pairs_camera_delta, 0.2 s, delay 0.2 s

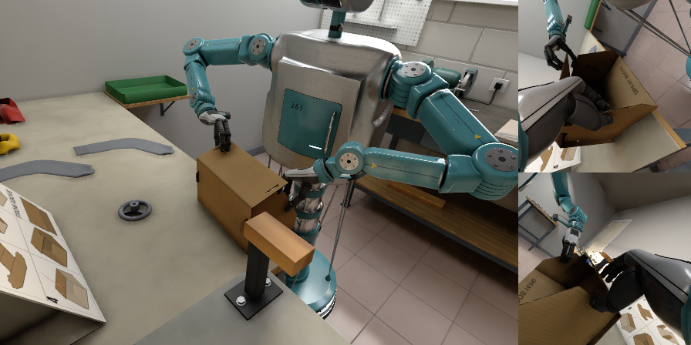R -110 -70 892, 15 98 -13, 38 -17 -91, 43, tips 15 18 124, 21 76 126, 4 76 125. L 73 91 808, -38 89 24, 73 45 -51, 0, tips 12 -39 124, 20 -49 125, 4 -53 124. Base. Camera 588, 9 -85 -52

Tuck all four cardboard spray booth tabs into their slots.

R: position x=+0 y=+4 z=+3 rotation rx=+0.2 ry=-0.1 rz=+0.0 grip=-1 thumb thumb_x=+0 thumb_y=+0 thumb_z=+0 index index_x=+0 index_y=+0 index_z=-1 middle middle_x=+0 middle_y=-1 middle_z=+0 | L: position x=-1 y=+7 z=+6 rotation rx=+0.5 ry=+0.4 rz=-0.3 grip=+1 thumb thumb_x=+7 thumb_y=-28 thumb_z=-13 index index_x=-1 index_y=+18 index_z=-9 middle middle_x=+1 middle_y=+7 middle_z=-4 | base forward=+0 left=+0 turn_left=+0.0
